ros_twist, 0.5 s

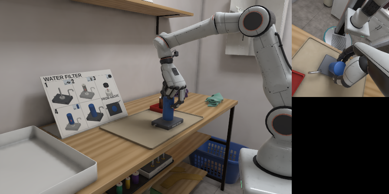R 535 -212 955, 33 -19 -93, -84 39 -38, 55, tips 20 27 176, 35 103 178, 9 104 177, -14 61 80, -31 59 72. Base. Camera 282 806 1240, 34 -91 -25, -93 -35 2

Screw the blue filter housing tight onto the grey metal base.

twist: {linear: {x: 0.001, y: 0.001, z: 0.001}, angular: {x: 0.00, y: -0.01, z: -0.63}}
gripper: {position: 0.040}
thumb: {thumb_x: 0.002, thumb_y: 0.000, thumb_z: 0.000}
index: {index_x: -0.002, index_y: -0.001, index_z: -0.001}
middle: {middle_x: 0.000, middle_y: 0.000, middle_z: 0.000}
ring: {ring_x: 0.000, ring_y: 0.000, ring_z: 0.000}
little: {little_x: 0.000, little_y: 0.000, little_z: 0.000}
cmd_vel: {linear: {x: 0.000, y: 0.000}, angular: {z: 0.000}}
